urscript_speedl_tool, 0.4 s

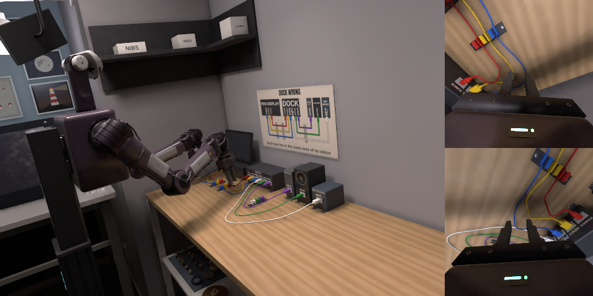R -26 478 1395, 17 98 -5, 45 -4 89, 32. L -193 479 1656, 1 100 8, -100 1 6, 25. Base. Camera 554, -3 22 98, 99 15 0

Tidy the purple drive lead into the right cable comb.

speedl(in_tool([0.023, 0.037, 0.000, -0.22, -0.08, -0.47]), a=5) # right
rq_move(200) # right
speedl(in_tool([0.101, -0.087, -0.007, 0.00, 0.24, 0.23]), a=5) # left
rq_move(205) # left
set_base([0.000, 0.000, 0.000])
